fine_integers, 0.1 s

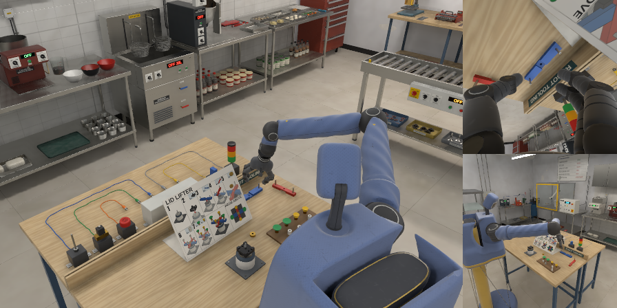R 853 -312 162, 37 -3 -93, 64 74 22, 65, tips 0 -45 177, 15 43 178, -15 43 178. Base. Camera -508 672 1372, 72 -44 -53, -53 -85 -1
85264,-31200,16209,10107,25850,1457,6543,0,-4458,17655,1517,4333,17808,-1517,4337,17801,0,0,0

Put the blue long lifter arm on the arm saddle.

88609,-33848,14975,13697,25718,1253,6557,0,-4441,17657,1517,4311,17815,-1517,4313,17808,1,1,4
